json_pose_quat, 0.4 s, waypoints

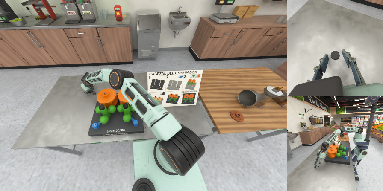R 641 553 -18, 39 40 -83, 71 -70 0, 56. Base. Camera -6 125 672, 60 -8 -80, -13 -99 0
{"arm": {"position": [0.641, 0.553, -0.018], "rotation": [0.112, -0.882, -0.371, -0.269], "gripper": 0.056}, "base": [0.000, 0.000, 0.000]}

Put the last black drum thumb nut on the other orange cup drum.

{"arm": {"gripper": 0.017}}
